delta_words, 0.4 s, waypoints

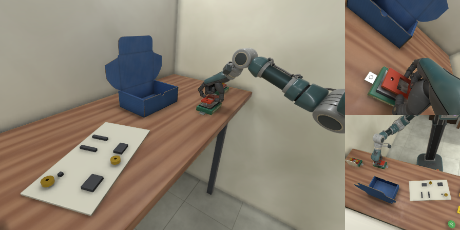R 179 309 744, 1 100 2, -78 0 62, 25, tips 16 20 106, 16 74 107, 6 45 63, -10 42 56, -22 42 51. Base. Camera 345, 2 46 89, 100 -5 0

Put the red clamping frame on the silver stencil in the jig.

R down 5 close 15t500506499i501494498m500500500r500499501l501500500 B500499500
